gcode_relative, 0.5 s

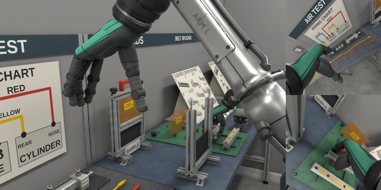R 422 -280 47, -7 -1 -100, 99 12 -7, 20, tips 15 29 124, 23 64 125, 7 64 125, -9 41 58, -21 41 53. L 381 459 359, 0 0 -100, -100 0 0, 96, tips 15 12 123, 21 -106 124, 4 -106 125, -13 -107 122, -28 -104 102. Base. Camera 105 806 465, 51 -83 -21, -85 -52 -2

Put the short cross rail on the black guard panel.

T1 G91 G1 X10.1 Y12.8 Z46.3 A-1.1 B-1.2 C3.4 S5.0
T1 M100 (ring) -0.6 2.0 -2.1
T1 M100 (little) -0.2 1.0 -1.7
